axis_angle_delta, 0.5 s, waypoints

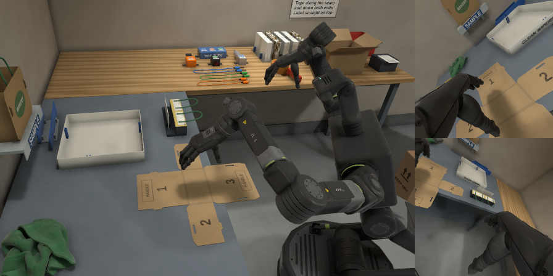R 410 -152 242, 0 0 -100, 100 0 0, 96, tips 15 -12 123, 21 106 124, 4 106 125, -13 107 122, -28 104 102. L 640 240 117, 3 1 -100, -93 -36 -3, 96, tips 15 12 123, 21 -106 124, 4 -106 125, -13 -107 122, -28 -104 102. Base. Camera 486 1058 799, 14 -80 -58, -98 -20 5

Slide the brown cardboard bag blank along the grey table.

right position: 0.0 0.0 0.0
left position: 3.0 0.2 -6.6; rotation: 0.06 -0.06 1.00 2.7
